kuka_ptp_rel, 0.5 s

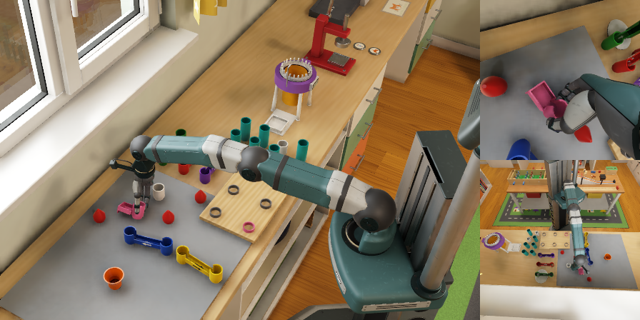R joints 28 78 30 71 77, 693 -292 44, 16 58 -80, -20 -77 -60, 32, tips 15 20 123, 21 69 124, 4 66 124. Torso joints 582. Base. Camera 586 1062 1573, -11 -71 -70, -99 10 5

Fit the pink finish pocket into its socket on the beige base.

PTP_REL {A1 0.93, A2 -19.31, A3 28.11, A4 -11.53, A5 -11.28}
GRIP(15.5)
SET_thumb({thumb_x -0.1, thumb_y 6.0, thumb_z -1.3})
SET_index({index_x -0.5, index_y -7.4, index_z -1.3})
SET_middle({middle_x -0.3, middle_y -6.8, middle_z -0.9})
